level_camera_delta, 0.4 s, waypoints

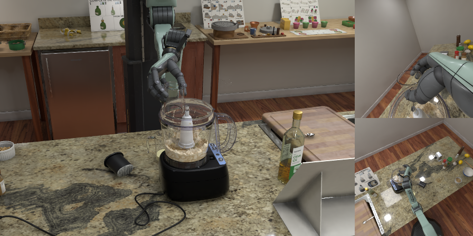R -10 491 1186, 41 57 -71, -87 0 -50, 49, tips 20 22 149, 31 91 150, 9 91 150, -13 51 67. Base. Camera 873, 0 44 90, 100 -1 0

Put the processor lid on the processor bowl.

R498502508501521500485t503533491i498484497m499483495r500500500 B500500500
